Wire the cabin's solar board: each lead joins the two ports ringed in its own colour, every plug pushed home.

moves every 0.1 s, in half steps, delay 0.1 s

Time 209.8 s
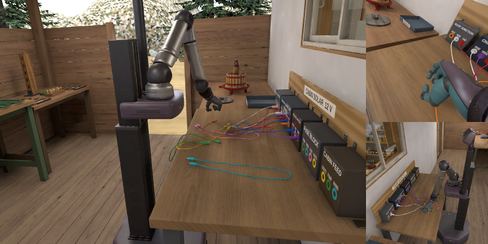C519 R541615631488594532593500536008t517531606i518563608m506543574r490540566l479539559e502482601

B477444500
B479449500
B482456500
B485464500
B489475500
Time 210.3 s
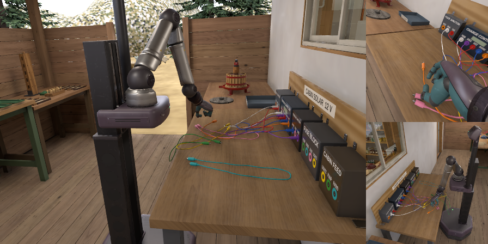C519 R525615605488594532593500536008t517531606i518563608m506543574r490540566l479539559e486483574

B494486500
hold
hold
hold
hold
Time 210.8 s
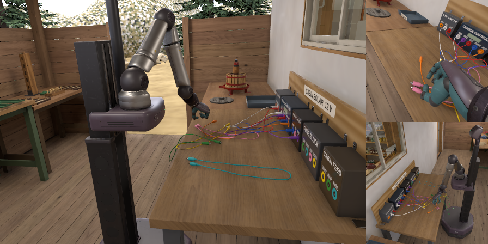C519 R521615598488594532593500536008t517531606i518563608m506543574r490540566l479539559e482483568

hold
hold
hold
hold
R493514516500494500500t500498501i500502500
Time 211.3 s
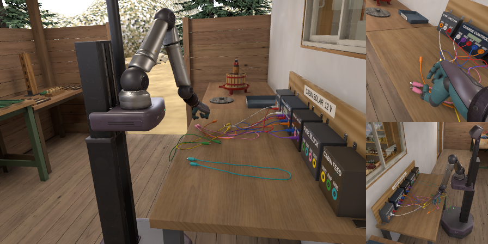C519 R521615598488594532593500536008t517531606i518563608m506543574r490540566l479539559e482483568

R488528535500488500500
R482544555500482500500t500498500
R481550565502480499500
R482554560502482499500
R484552547500484500500
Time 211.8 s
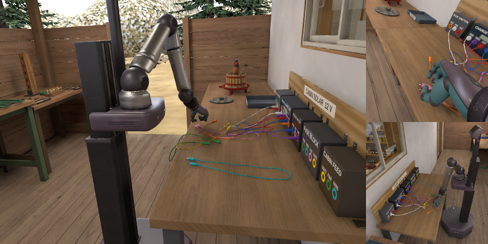C519 R518623607485594530590500545011t517528606i518565608m506543574r490540566l479539559e483488573

R491542524500490500500
R496530505
R501518486
R503508477
R504502472e510504497
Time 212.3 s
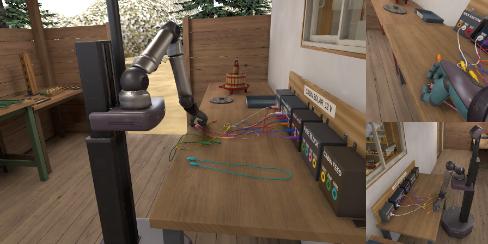C519 R517630610483594529587500550011t517528606i518565608m506543574r490540566l479539559e486496578

R506500468e511502496
R508502467i499501500e515504493
R511504468e519506493
R508504474e515506493
Re510504497
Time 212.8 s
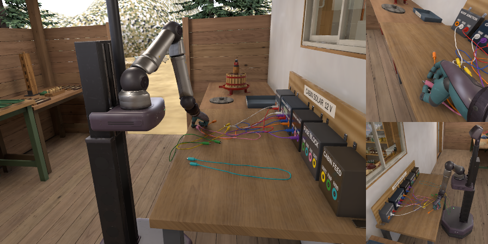C519 R519630605483594530587500550011t518528606i517565607m506543574r490540566l479539559e489497576

hold
Rt498499501m499500501
hold
hold
R498500492500502500500
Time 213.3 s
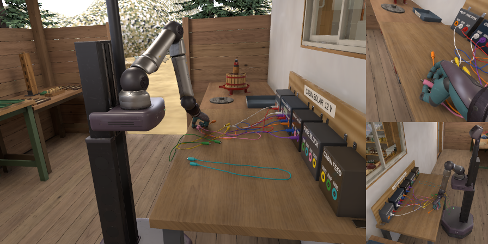C519 R519630604483594530587500550011t518529606i517566607m506543574r490540566l479539559e490497575

R494498487500506500500t497499501
R495498484500510500500
R499498482500512500500t498499501
R500502488m501500500
R500504493
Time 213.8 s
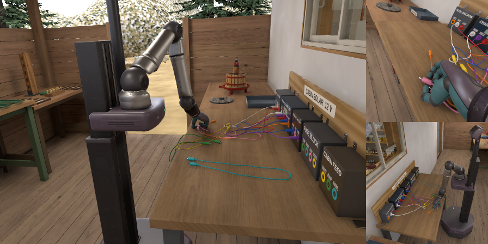C519 R519630602485594530589500545011t516529607i517566608m506543575r490540566l479539559e489496576

R499506498
hold
Rt499499501
Ri500499500
hold
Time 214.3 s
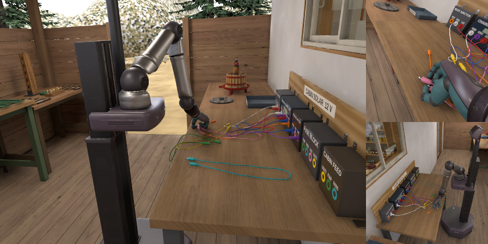C519 R519630601485594530590500544011t517528606i517566608m507543575r490540566l479539559e489496576

hold
R499502505
R497500511t500499502
R497502511502498499500
R497504507
hold
Rt501499501
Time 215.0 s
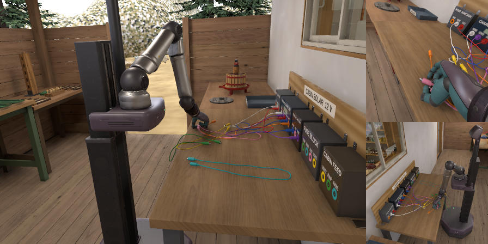C519 R519630603485594530589500545011t516528607i517565608m507543575r490540566l479539559e489496576

R497506499500500500500
hold
R498504501
hold
Rt501499502i500501500
Rt501504501i501495500
Rt501505500
hold
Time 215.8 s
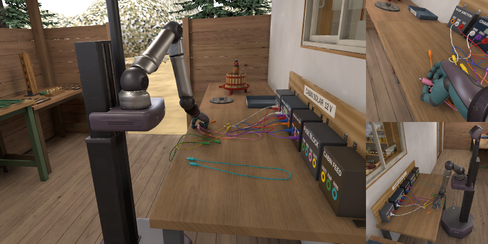C519 R519630602484594530589500545010t517529606i518565608m507543575r490540566l479539559e489496576

Ri500495500
hold
Rt499497500i500496500
Rt500503498i501496498m500500499r500500499l500500499
Rt501510496i502492495m500500497r500500497l500500498
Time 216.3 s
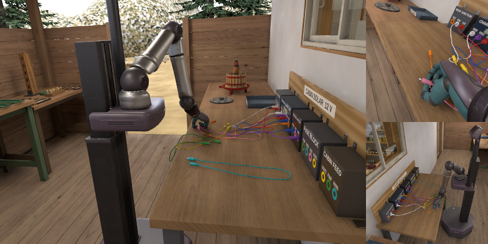C519 R519630603485594530589500545004t518532606i518558608m507543575r490540566l479539559e489496576

Rt501515493i502489493l501500497
Rt501513494m500500497r500500497
R499488498t501514494i503487494m500500497r500500497l501501497
R499464498m500500497r500500497
R504434495500504500500t501512495i502488494m500500497r500500497l500500498e473440467
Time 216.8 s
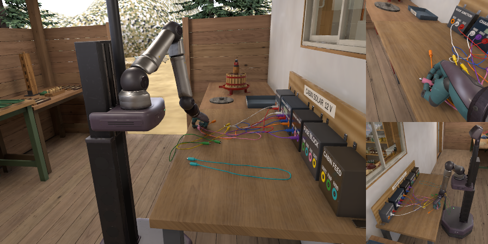C519 R519630603485594530589500545001t518535605i519557607m507543570r490540562l479539556e489496576

R511410487500512500500t501507497i502492496m500500497r500501497l500500498e463420450
R528396469500526500500t501505498i501494497m500500497l500500498e453410437
R551394449501544502500t501506497m500500497r500501498l500501498e447412431
R572396429499560503500m500500497
R585400416500574504500m500501498r500501499l500501499
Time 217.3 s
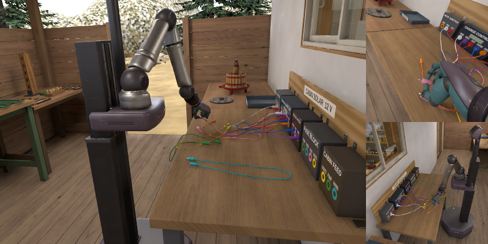C519 R523613599489594532594500533001t518534606i520557608m507544566r490541558l479540552e482481566

R590406409500580504500t501508496i500492496m500501498l500501499
R595412406500584504500t502509495i501491495r499501499
R597424405500586504500t502511494i501490494m500501499r499501499
R598436406500586504500t502512493i502488493
R599452408501586502500t502514492i503487492r500501499
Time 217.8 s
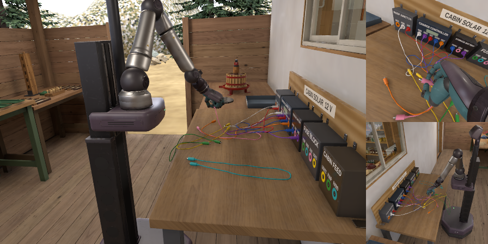C519 R543595580504594534598504478002t518534606i519557608m507545563r490542556l478541551e467471559

R600468410501586502500
R601488409500586500500i503487492
R601508409502586499500e536618607
R600530407502584499500t501512494i502488493e566632594
R602548406503584501500t501507497i502493496
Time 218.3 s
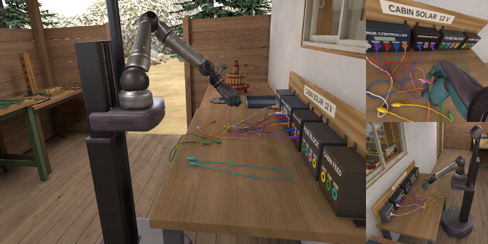C519 R564589561521594527567506426002t518535606i519557607m507545562r490543556l478541551e463486578

R602564406503586501500t501505498i499494497
R600572407503586501500t502506497i496493496
R600576410503582501500t501508496
R598576415503576501500t501510495i501490495
R592568428503560501500t501512494i502489494
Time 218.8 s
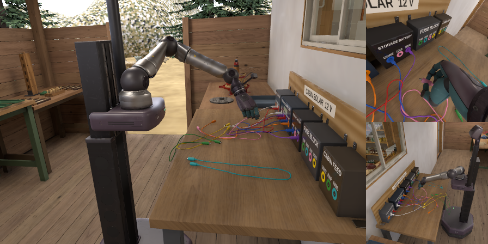C519 R586602542533594512513509401002t519534606i519557608m507545562r490543556l478541551e486516589

R578556448502540499500t501513493i502488493
R558538468502522499500t502514492i503487492
R534520482
R515508493500504500500t503512493i498488493
Rt502508496i501493496
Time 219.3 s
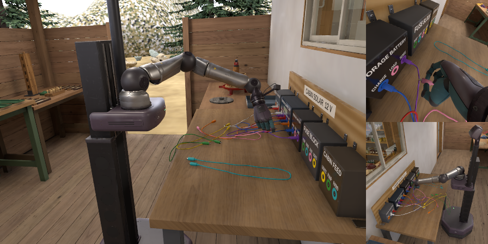C519 R601613531535594503484510402002t518534606i519557607m507545562r490543556l478541551e505533581

Rt500506497i501495497
hold
Ri501494497
hold
hold
